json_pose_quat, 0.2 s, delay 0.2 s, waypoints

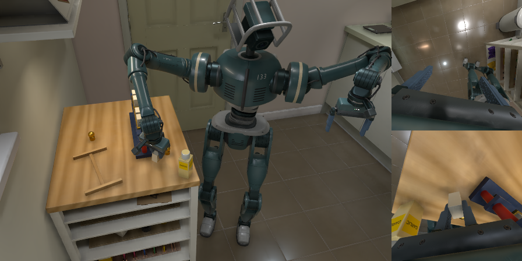R 416 -313 1048, -33 -4 -94, -28 -95 14, 25. L 309 382 1209, 0 0 -100, 0 -100 0, 110. Base. Camera 1250 3 1845, -78 -15 -61, -20 98 2
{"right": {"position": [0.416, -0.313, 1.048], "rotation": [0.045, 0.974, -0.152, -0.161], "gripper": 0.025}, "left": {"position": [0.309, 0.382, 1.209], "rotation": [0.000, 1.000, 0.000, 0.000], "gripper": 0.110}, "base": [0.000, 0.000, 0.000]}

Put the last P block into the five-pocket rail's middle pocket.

{"right": {"position": [0.362, -0.325, 1.119], "rotation": [0.044, 0.981, -0.103, -0.158], "gripper": 0.000}}
